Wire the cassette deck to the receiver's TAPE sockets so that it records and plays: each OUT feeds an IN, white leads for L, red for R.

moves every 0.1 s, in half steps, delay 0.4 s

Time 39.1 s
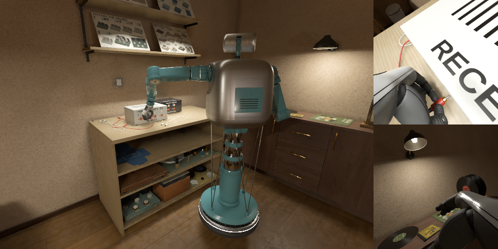C517 R695561680532540586593470479096t515488623i521606624m504606625e672579579 L425603625525584548570450550002t518466607i518444608m506455563e450512555

L491500512
L491498514
L491498516
L491498516
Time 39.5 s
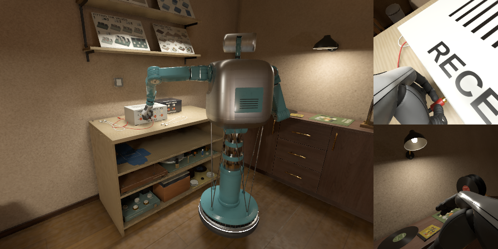C517 R695561680532540586593470479096t515488623i521606624m504606625e672579579 L424603626525584548570450551002t517466607i519444608m506455563e450513557

L491498516
L491496514
L491496514
L489496514t507484491i503516489
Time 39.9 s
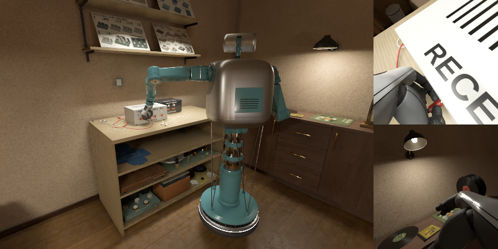C517 R695561680532540586593470479096t515488623i521606624m504606625e672579579 L423603627525584548570450551001t514466607i519444609m506455563e449513558

hold
L489496514502500502500
L489498514
Lt505484490
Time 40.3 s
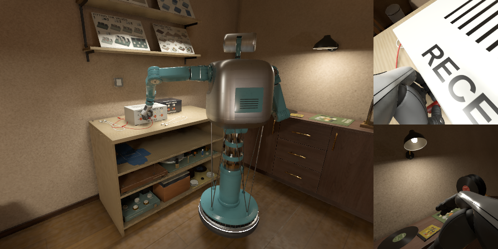C517 R695561680532540586593470479096t515488623i521606624m504606625e672579579 L423603627525584548570450551001t514465606i519444609m506455563e449513558

L489498512
L491496512
L492496510
hold
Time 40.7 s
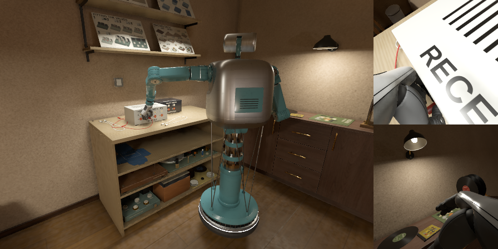C517 R695561680532540586593470479096t515488623i521606624m504606625e672579579 L422603628525584548570451551001t515466606i518444608m506455563e449513559

hold
L492496510
L489496512
hold
L489496514
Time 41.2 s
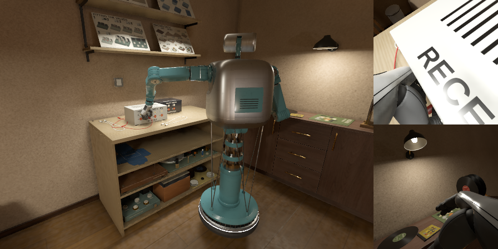C517 R695561680532540586593470479096t515488623i521606624m504606625e672579579 L422603628525584548570450551001t515466606i518444608m506455563e449513560

hold
L487496513
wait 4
L489496512
L494496508
L498496502
L500496498
L502498496
hold
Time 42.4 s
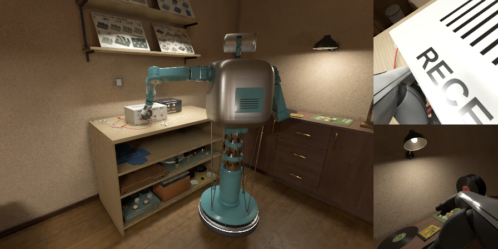C517 R696561680532540586593470479096t515488623i521606624m504606625e672579579 L422603629525584548570451551001t514465606i518444609m506455563e449513560

hold
hold
Ri499500500m500495500
Ri497500500m500471496
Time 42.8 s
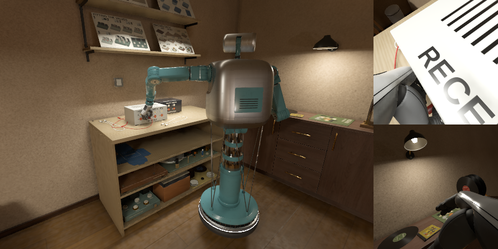C517 R695561680532540586593470479096t515488623i521606624m504606625e672579579 L422603628524584548571450551001t516465606i518444609m506455563e449513559

Ri495500500m501446477
Ri495500500m502446460
Rm502466454
Rm501488469
Rm500499488
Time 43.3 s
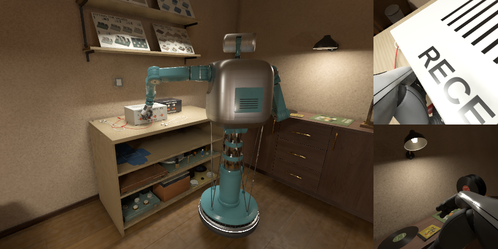C517 R695561680532540586593470479094t515488623i519606624m504589624e672579579 L422603628525584548571450551001t516465606i518444609m506455563e449513559

Rm500500496
hold
L500500500
L500498498t502484491
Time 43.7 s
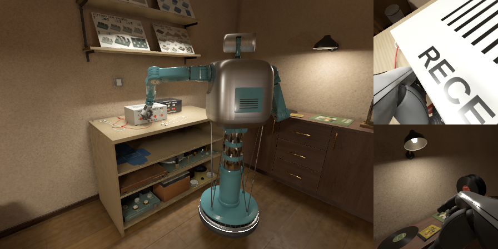C517 R695561680532540586593470479072t515488623i515605624m506544576e672579579 L422603628525584548571450551001t516465606i518444609m506455563e449513559

Lt502488493i503512492
Lt501496498i501504498
Lt500501500i500499500
Lt500502500
Lt500502500i500498500
Lt500503500i500498500
Lt500506500i499493499m500501502
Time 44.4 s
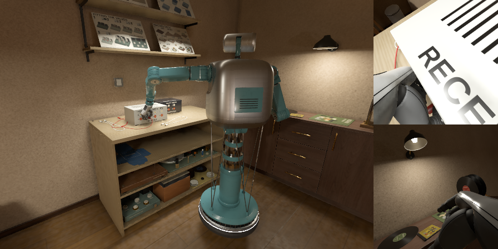C517 R695561680532540586593470479072t515488623i515605624m506544574e672579579 L422603628525584548570450551001t516466606i518444609m506455563e449513559

Lt501506500i499492499m500501505
Lt501503500m500500506
Lt501499500m500500506
Lm500500506
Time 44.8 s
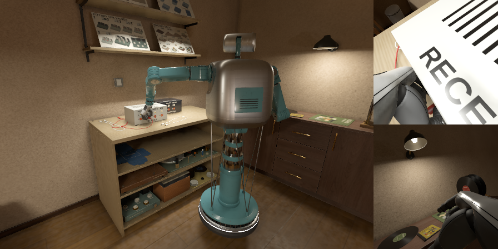C517 R695561680532540586593470479072t515488623i515605624m506544574e672579579 L422603628525584548571450551005t516468607i518442609m506455563e449513559

Lm500501505
L500498498i500501500
L498488490
L499476482m500500501
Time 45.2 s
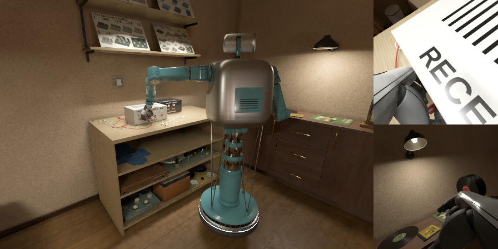C517 R695561680532540586593470479072t515488623i515605624m506544574e672579579 L422603628525584548571450551013t517473607i517434608m506455569e449513559

L501466476
L503456476t500501500i500499500
L505438480
L509420486
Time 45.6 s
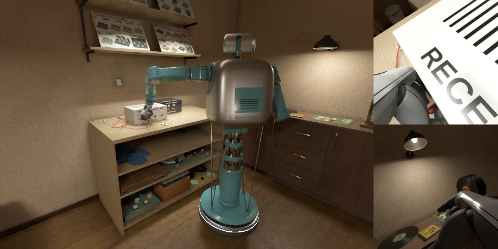C517 R695561680532540586593470479072t515488623i515605624m506544574e672579579 L422601627525584548570450551011t517471607i517435608m506457574e450512556

L511408488
L511406488
L511410488e509500468
L511418488e507504480
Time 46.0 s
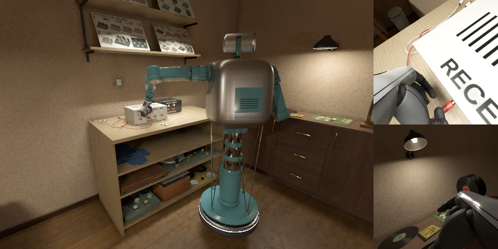C517 R695561680532540586593470479072t515488623i515605624m506544574e672579579 L423590622524584548571451551012t517472606i517434608m506456574e451511546

L506438492e505504486
L504460496
L502482498
hold
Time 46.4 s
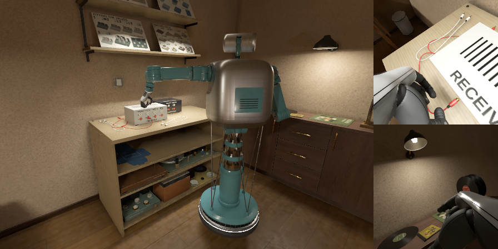C517 R695561680532540586593470479072t515488623i515605624m506544574e672579579 L425572620524584548571451551012t517472606i517434608m506456574e453510540

hold
L500500500
hold
hold
